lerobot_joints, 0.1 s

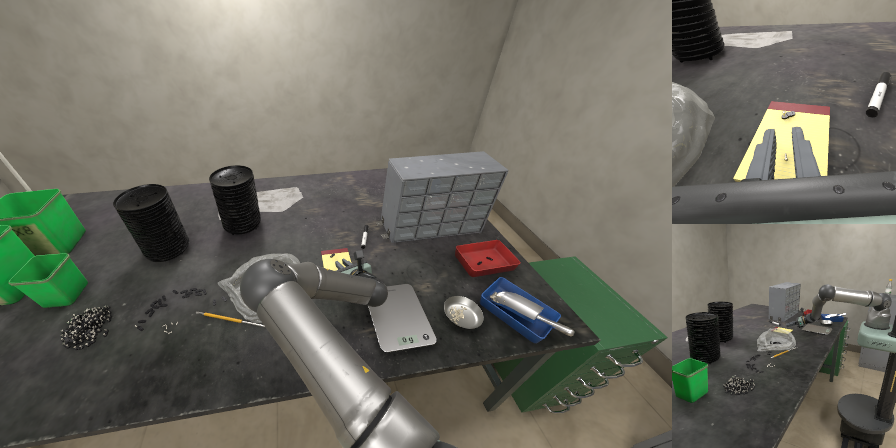R joints -37 78 -52 113 -13 -75 -127, 673 5 57, 89 25 -38, 27 -96 0, 16. Torso joints 526. Base. Camera 17 136 788, 76 -13 -64, -17 -99 0
{"j1.pos": -37.2, "j2.pos": 78.2, "j3.pos": -52.1, "j4.pos": 113.2, "j5.pos": -13.2, "j6.pos": -75.2, "j7.pos": -127.1, "grip.pos": 15, "t1.pos": 526.4, "forward.pos": 0.0, "left.pos": 0.0, "turn_left.pos": 0.0}

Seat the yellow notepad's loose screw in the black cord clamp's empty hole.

{"j1.pos": -36.6, "j2.pos": 79.5, "j3.pos": -51.1, "j4.pos": 112.1, "j5.pos": -12.4, "j6.pos": -75.8, "j7.pos": -127.6, "grip.pos": 15, "t1.pos": 526.5, "forward.pos": 0.0, "left.pos": 0.0, "turn_left.pos": 0.0}
